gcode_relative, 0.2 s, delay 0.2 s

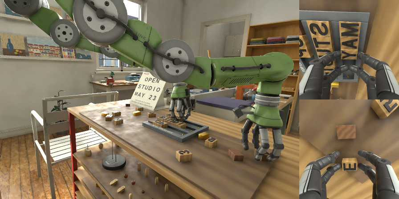R 606 -442 33, 0 0 -100, 62 78 0, 44, tips 18 -30 147, 18 30 147, -18 30 147, -18 -30 147. L 631 -105 45, 2 -17 -98, 99 11 0, 34, tips 18 25 147, 18 -26 147, -18 -7 141, -18 7 141. Base. Camera 42 -614 285, 60 78 -20, 80 -60 3

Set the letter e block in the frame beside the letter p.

T1 G91 G1 X0.0 Y0.0 Z0.0 A0.0 B0.0 C0.0 S26.9
T1 M100 (thumb) 0.0 -4.2 -1.5
T1 M100 (index) 0.0 2.1 -1.9
T1 M100 (middle) 0.0 2.8 -1.8
T1 M100 (ring) 0.0 -2.7 -1.8
T2 G91 G1 X-0.1 Y0.5 Z2.4 A0.0 B0.0 C0.0 S39.2
T2 M100 (thumb) -0.1 1.7 -0.3
T2 M100 (index) 0.0 -2.1 -0.6
T2 M100 (middle) 0.0 -2.1 0.2
T2 M100 (ring) 0.0 2.2 0.2
